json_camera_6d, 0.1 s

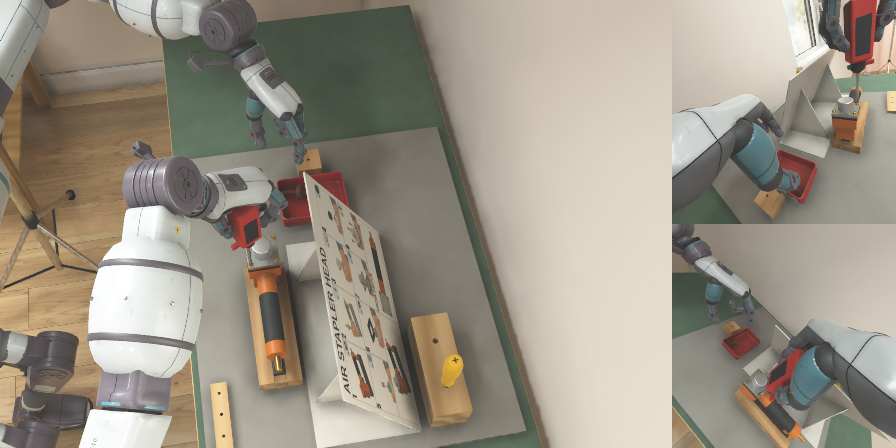R -153 -7 1332, -3 49 87, 87 -41 26, 36, tips 17 28 153, 30 82 154, 7 86 154. L -109 -147 1554, 3 77 64, -82 -35 46, 48, tips 22 -11 153, 22 -104 155, 9 -54 93. Base. Camera 1465, 2 -50 -87
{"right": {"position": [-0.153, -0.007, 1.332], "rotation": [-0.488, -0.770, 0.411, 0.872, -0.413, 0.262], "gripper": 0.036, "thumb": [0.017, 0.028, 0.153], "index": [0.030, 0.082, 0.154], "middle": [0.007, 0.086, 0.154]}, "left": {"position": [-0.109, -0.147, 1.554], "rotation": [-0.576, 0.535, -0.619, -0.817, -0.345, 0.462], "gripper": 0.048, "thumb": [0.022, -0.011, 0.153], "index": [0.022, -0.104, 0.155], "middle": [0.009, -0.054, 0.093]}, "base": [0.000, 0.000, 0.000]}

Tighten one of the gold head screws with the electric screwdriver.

{"right": {"position": [-0.154, -0.010, 1.328], "rotation": [-0.583, -0.718, 0.379, 0.811, -0.496, 0.309], "gripper": 0.021, "thumb": [0.034, 0.067, 0.139], "index": [0.029, 0.061, 0.146], "middle": [0.006, 0.071, 0.149]}, "left": {"position": [-0.110, -0.147, 1.553], "rotation": [-0.575, 0.537, -0.618, -0.818, -0.344, 0.462], "gripper": 0.047, "thumb": [0.022, -0.011, 0.153], "index": [0.022, -0.104, 0.155], "middle": [0.009, -0.055, 0.092]}, "base": [0.000, 0.000, 0.000]}
